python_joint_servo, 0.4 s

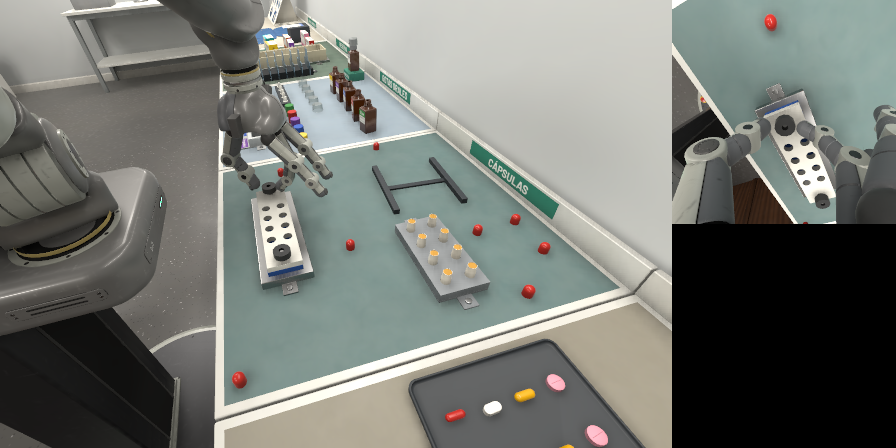R joints 71 40 103 140 -66 71 71, 364 88 67, 0 0 -100, 89 -46 0, 32, tips 0 -29 176, 30 112 167, 0 27 178, -30 116 164. Torso joints 665. Base. Camera 361 -472 407, 18 74 -65, 96 -28 -6
arm.servo_j([1.240, 0.697, 1.799, 2.441, -1.146, 1.239, 1.237])
arm.gripper.move(0.032)
arm.move_thumb(0.000, -0.029, 0.176)
arm.move_index(0.030, 0.112, 0.167)
arm.move_middle(0.000, 0.027, 0.178)
arm.move_ring(-0.030, 0.116, 0.164)
torso.move(0.665)
base.move(0.000, 0.000, 0.000)

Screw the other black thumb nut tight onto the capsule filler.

arm.servo_j([1.204, 0.810, 1.807, 2.441, -1.263, 1.338, 0.480])
arm.gripper.move(0.033)
arm.move_index(0.030, 0.124, 0.158)
arm.move_ring(-0.030, 0.125, 0.157)
